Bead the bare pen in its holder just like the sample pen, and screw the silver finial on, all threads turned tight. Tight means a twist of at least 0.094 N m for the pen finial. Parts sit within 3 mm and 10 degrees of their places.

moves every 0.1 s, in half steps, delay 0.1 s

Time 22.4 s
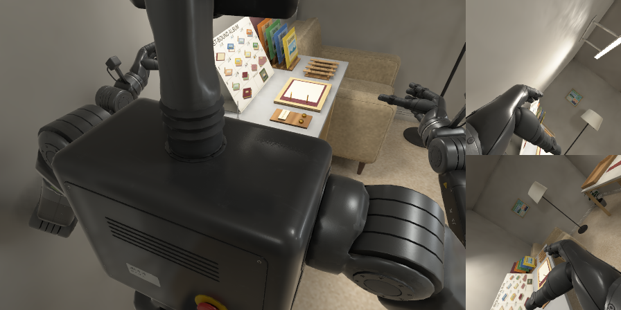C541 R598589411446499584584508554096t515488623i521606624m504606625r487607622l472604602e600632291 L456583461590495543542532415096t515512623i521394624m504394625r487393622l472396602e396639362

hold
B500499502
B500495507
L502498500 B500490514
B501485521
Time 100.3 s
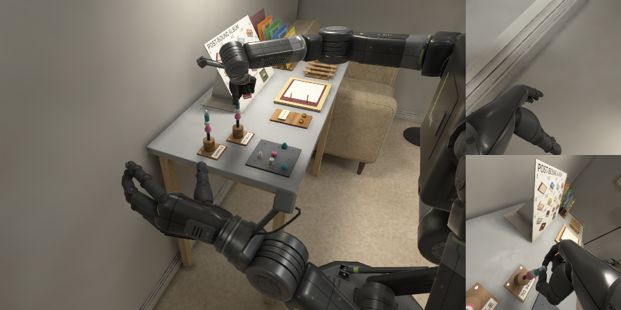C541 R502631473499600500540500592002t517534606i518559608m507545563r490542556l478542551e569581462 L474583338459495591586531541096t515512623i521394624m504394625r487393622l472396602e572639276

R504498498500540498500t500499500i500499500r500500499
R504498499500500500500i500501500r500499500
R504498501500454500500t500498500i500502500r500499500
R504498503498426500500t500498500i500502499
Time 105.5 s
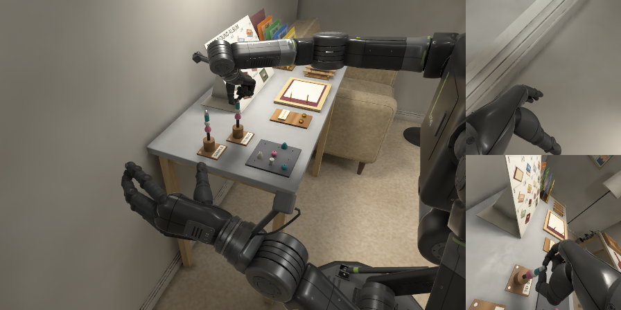C541 R502630473500600500545500590005t517533606i518561608m507545563r490542556l478542552e571581465 L474583338459495591586531541096t515512623i521394624m504394625r487393622l472396602e572639276

R502498502498402500500t500499500i499502500m500500502r500499501l500499501e561490583
R502498502498396500500m500499506r500497503l500498504
R502498502500396500500i500501500m500498507r500499506l500499503
R502498502500396500500m500499507r500500505l501498503
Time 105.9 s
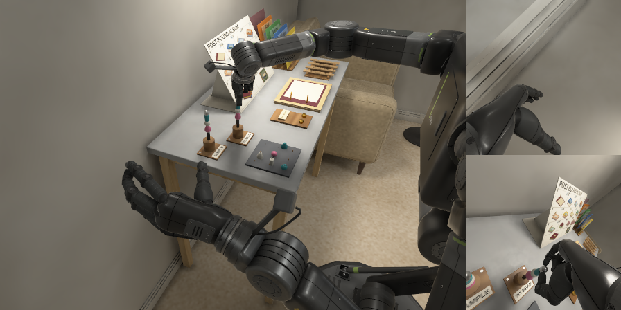C541 R502631473500600500473500596007t517531606i518563608m507544567r490540559l478540554e584580482 L474583338459495591586532541096t515512623i521394624m504394625r487393622l472396602e572639276

R502498502498396500500m500500505r500499503l501498503e572494557
R500498502496396501500m500500504r500500502l501499503
R498498502498396502500r500500502
R498498502498404502500r500500502e546496526
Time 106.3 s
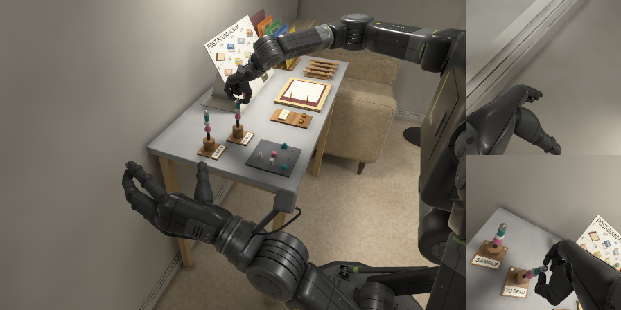C541 R502631473501600500413501549007t517531606i518563608m507543573r490540563l479538557e599580492 L474583338459495591586532541096t515512623i521394624m504394625r487393622l472396602e572639276

R498496502498416502500r500500502l500500501
R498494502498422502500l500500501
R498498502498424500500
R498498502498424500500l501501501
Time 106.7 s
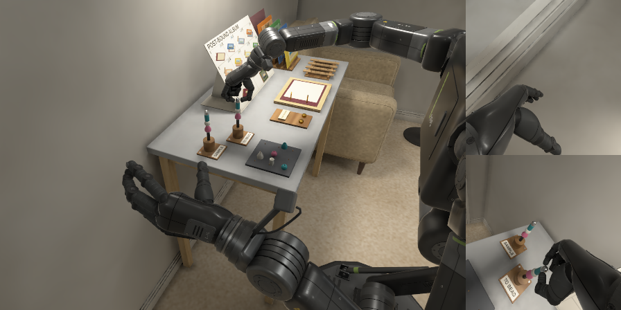C541 R502631474501600501401501487007t517531606i518563608m507543574r490540566l478538559e602580494 L474583338459495591586532541096t515512623i521394624m504394625r487393622l472396602e572639276

R498498500498422500500
R500496498500418502500
R500498498500416502500t500502500i500498500
R500498498500440500500t500505500i500495500
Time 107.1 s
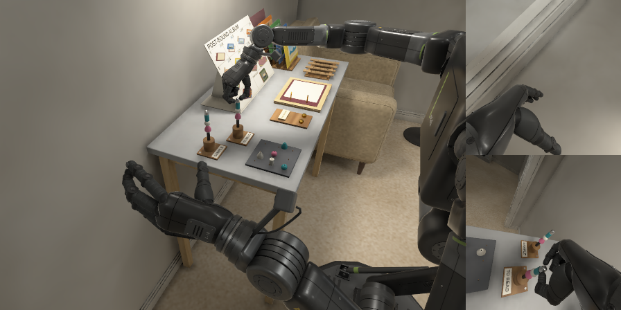C541 R502630474500600500426500433007t517531606i518563608m507543574r490540566l479539560e592584488 L474583338459495591586532541096t515512623i521394624m504394625r487393622l472396602e572639276

R502498498500470500500
R502498500500488500500t500502500i500495500
R504498501t501500499i501498499
Rt501503498i501496497m500500498r500501498l500500498
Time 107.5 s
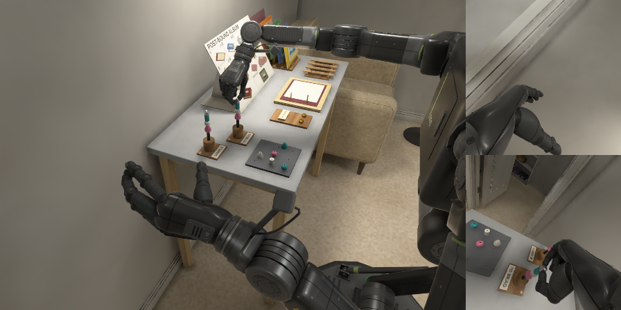C541 R501630473500600500442500418002t517534607i518559609m507543574r490540566l479539560e588584485 L474583338459495591586531541096t515512623i521394624m504394625r487393622l472396602e572639276

Rt501507496i501494495m500500497r500500497
Ri501494497m500500497r500500497l501500497
R502498500500504500500t500507497i501493497m500500497r500500497
R502498502500534500500m500500497r500500497l501500498
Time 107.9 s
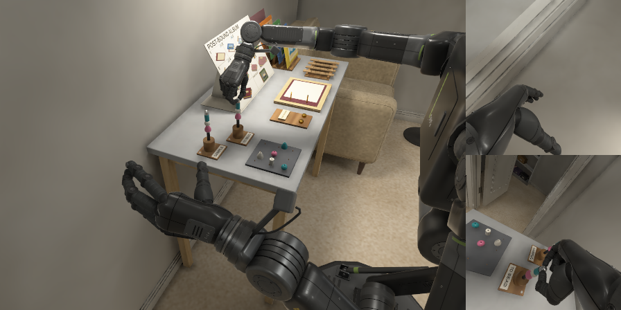C541 R502631473500600500442500419001t518534606i518559607m507543571r490540563l479539557e589584485 L474583338459495591586531541096t515512623i521394624m504394625r487393622l472396602e572639276

R502498504502570500500m500500497r500500497l500500498
R504498503500584502500t501507497m500500497r500500497l500500498e564486542
R506498501500580502500
R504498499498578500500m500500497r500501497l500501498
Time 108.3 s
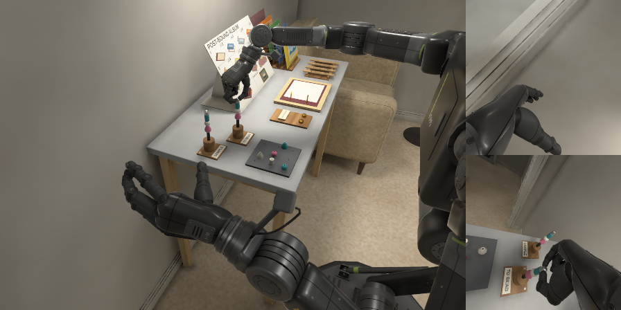C541 R502631474500600501410500456001t516534606i518558607m507543567r490540559l479539554e600582493 L474583338459495591586532541096t515512623i521394624m504394625r487393622l472396602e572639276

R502500500498580500500
R502498500500580500500
R502498500500584500500t502507497m500501498r500501499l500501498
R502500500500590500500
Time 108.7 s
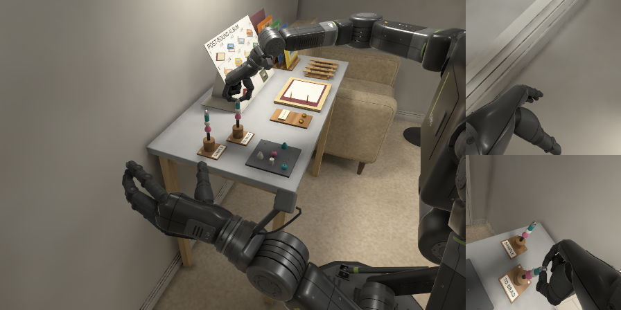C541 R502630474501600500401501514001t516534606i518558607m507543564r490541557l479541552e601579494 L474583338459495591586532541096t515512623i521394624m504394625r487393622l472396602e572639276

R502500500500598500500
R502498500500602500500m500501499r499501499
R502498500502606500500
R504498498502606498500
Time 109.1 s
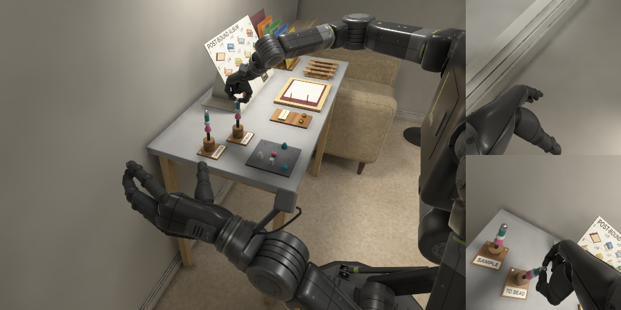C541 R502630474499600499436500577002t517534606i518558607m507545562r490542556l478541551e590580486 L474583338459495591586532541096t515512623i521394624m504394625r487393622l472396602e572639276

R504498498500604498500e423504431
R502498498500606498500
R502498498500602498500
R504498498500594498500
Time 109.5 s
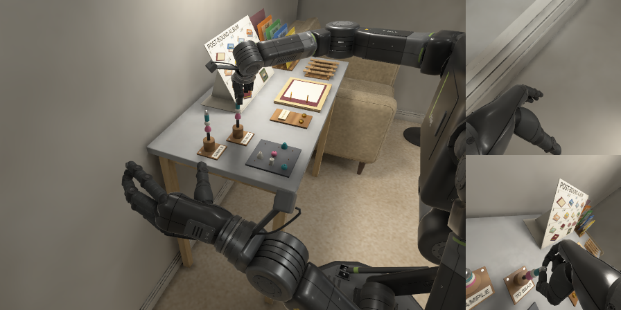C541 R502630473499600500509500600002t517534606i518558607m507545562r490542556l478541551e574581470 L474583338459495591586531541096t515512623i521394624m504394625r487393622l472396602e572639276

R504498498500584498500i501494497r500501500
R504500498498564498500t501504499i501497499
R504500498498536500500t500499500i500499500r500499500
R504498499500494500500i500501500r500499500e503494508
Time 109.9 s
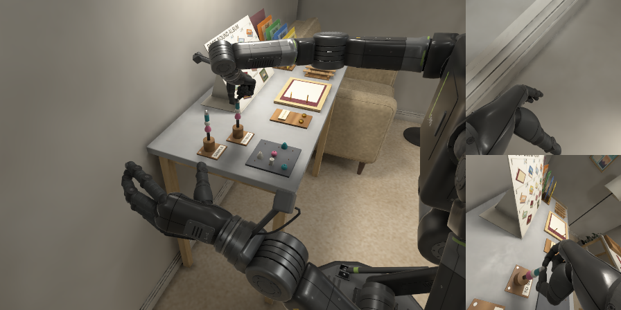C541 R502630473500600500560500580002t517534606i519558608m507545562r490543556l478541551e566581456 L474583338459495591586531541096t515512623i521394624m504394625r487393622l472396602e572639276

R502498502500452500500t500498500i499502500e529498555
R504500503500424500500t500498500i499502500
R504500503500410500500t500497500i500502500
R502498502498402500500t500498500m500500501e563490581
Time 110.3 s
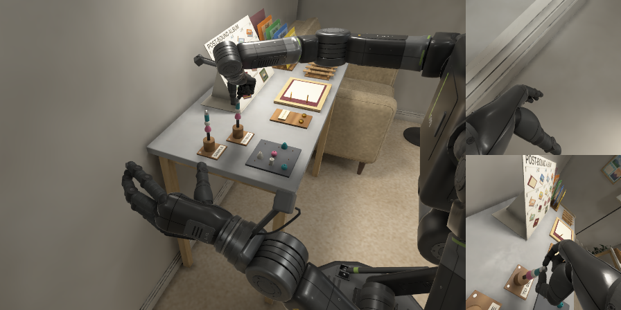C541 R503631473500600500525500597006t517532606i518561608m507545562r490542556l478541551e575581471 L474583338459495591586532541096t515512623i521394624m504394625r487393622l472396602e572639276

R502498502498396500500t501500500i500502500m500499505r500498503l501498502
R502496502500396500500m500499506r500499506l501498505
R502498502500396500500m500500506r500499505l500499504e575494563
R500498502498396500500m499500506l500499503
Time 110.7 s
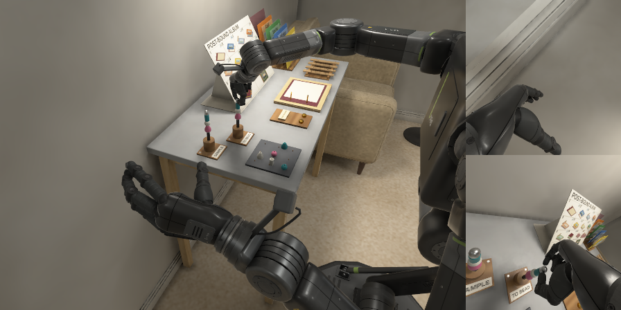C541 R503631473501600501450500586007t517531606i518563608m507544568r490540560l479539554e589579486 L474583338459495591586532541096t515512623i521394624m504394625r487393622l472396602e572639276

R500498502496394501500m499500505r500500502l500501503
R500498502498398500500m500499504r500500502l500500503e555500533
R498496502498408502500m500500502r500500502e541492523
R496496502496418502500m500500501r500500502l500500502
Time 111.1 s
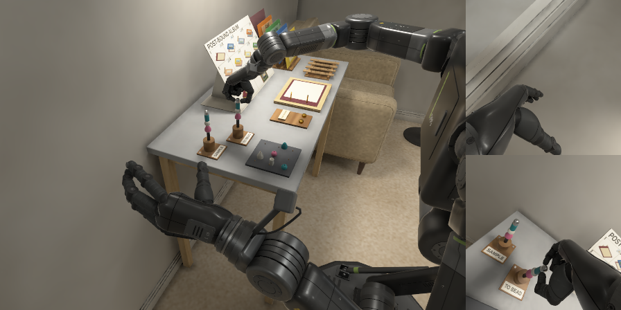C541 R503631474501600501404501526007t517531606i518563608m506543574r490540563l478539558e601579494 L474583338459495591586532541096t515512623i521394624m504394625r487393622l472396602e572639276

R496496502498422502500r500500502l501500501
R498498502498426502500r500500502l501500501
R498498500498424500500
R500498500498420500500
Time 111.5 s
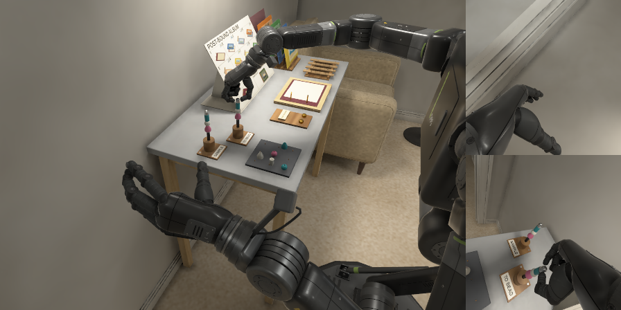C541 R502631474501600500405501469007t518531606i518563608m506543574r490540566l479539559e600582493 L474583338459495591586532541096t515512623i521394624m504394625r487393622l472396602e572639276

R500498498500416502500
R500498498500422502500t500504500i500496500
R500498498500448500500t500505500i500495500
R502498498500474500500i501494500
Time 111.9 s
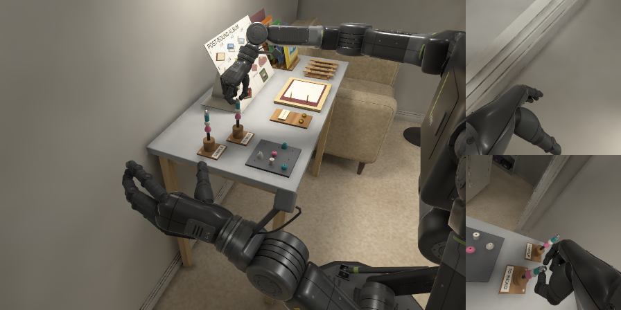C541 R501631473500600500437500422004t518533606i518561608m506543574r490540566l479539559e590584485 L474583338459495591586531541096t515512623i521394624m504394625r487393622l472396602e572639276

Rt500498500i500499499
Rt500501498i500497497m500500499r500500499
Rt501504497i501494496m500500497r500500497l500500497
Rt501507496i501493496
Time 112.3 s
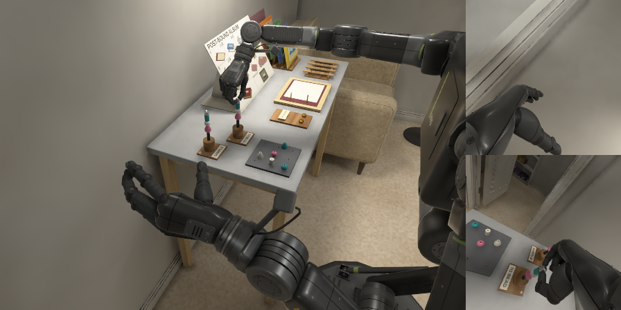C541 R502631473500600500442500418003t517533606i518559607m506543573r490540565l479539559e589584485 L474583338459495591586532541096t515512623i521394624m504394625r487393622l472396602e572639276

Ri501494497m500500497r500500497l501500497
R502498502500512500500t500507497i501493497m500500497r500500497l501501498
R502498504500548500500m500500497l501501498
R504498503500578500500m500500497r500500497l500500498
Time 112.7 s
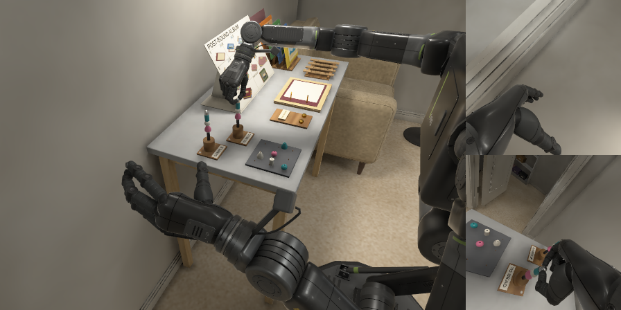C541 R501631473500600500436500424002t518534606i518558607m506544569r490540561l479540555e593585488 L474583338459495591586531541096t515512623i521394624m504394625r487393622l472396602e572639276

R506498501500584500500t501507497i501493497m500500497l500500498e557482539
R504498501500580500500m500500497r500501497l500500498
R502498500500578500500
R502498498500578500500m500501497r500501498l500501498e513506504
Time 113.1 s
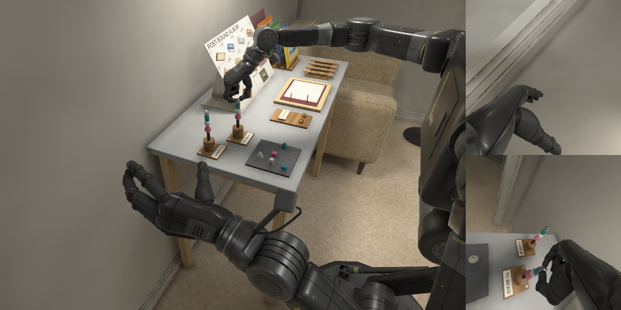C541 R502631474501600500403501474002t517534606i518558607m506544565r490540558l479540553e602580494 L474583338459495591586532541096t515512623i521394624m504394625r487393622l472396602e572639276

R504500499500582500500e499528496
R504500501500588500500
R502498500500594500500r499501499l500501499
R502498500500596500500
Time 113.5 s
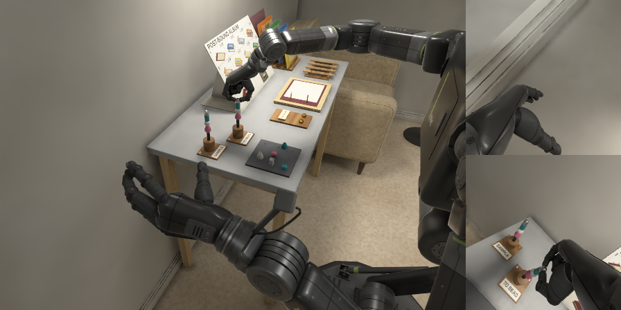C541 R502631474500600500407500536002t517534606i518558608m506545563r490541557l478541551e599584492 L474583338459495591586532541096t515512623i521394624m504394625r487393622l472396602e572639276

R502498500500594500500
R504500498500594498500r500502499e436494454
R504498498502578498500
R502498498502540498500
